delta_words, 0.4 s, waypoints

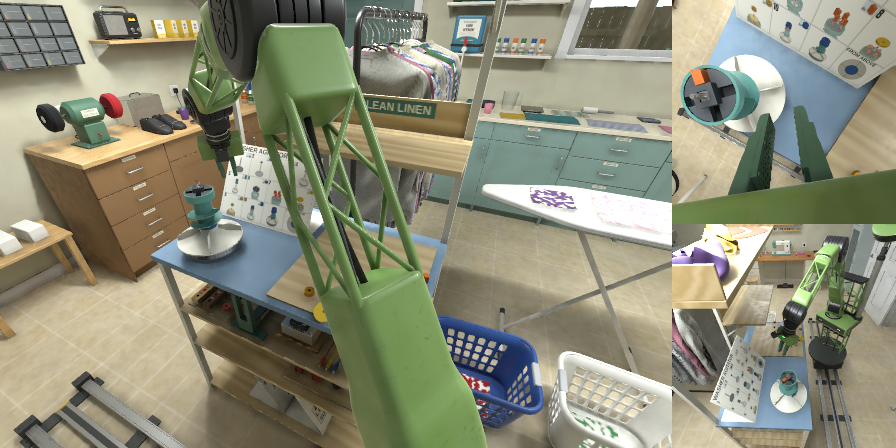R -321 383 856, -6 94 34, 95 -5 30, 23. Base. Head -17 33. Camera 667, 0 55 84, 100 0 0

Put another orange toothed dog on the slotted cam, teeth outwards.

R right 139 down 22 near 47 tipaway 4 tipright 1 open 4 B500500500
